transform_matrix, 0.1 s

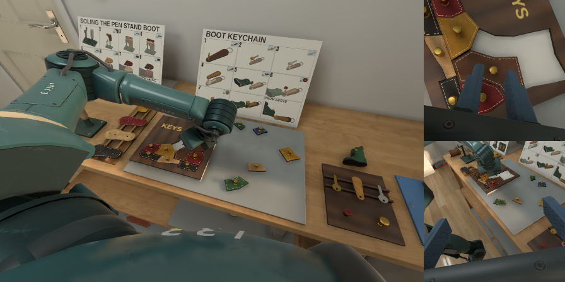R 300 -248 373, 20 91 -36, 98 -20 3, 110. L 396 305 77, 16 55 -82, 96 -29 -1, 25. Base. Head 32 47. Camera 97 42 503, 58 36 -73, 53 -85 0
right matrix: 0.047 0.979 0.199 0.300 0.359 -0.202 0.911 -0.248 0.932 0.029 -0.360 0.373; gripper: 0.110
left matrix: 0.240 0.958 0.160 0.396 0.783 -0.288 0.551 0.305 0.574 -0.007 -0.819 0.077; gripper: 0.025
base: 0.000 0.000 0.000
head: 0.561 0.823

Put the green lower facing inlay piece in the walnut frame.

right matrix: 0.047 0.979 0.199 0.300 0.358 -0.202 0.911 -0.248 0.932 0.029 -0.360 0.372
left matrix: 0.340 0.912 0.231 0.389 0.745 -0.411 0.526 0.278 0.574 -0.007 -0.819 0.087
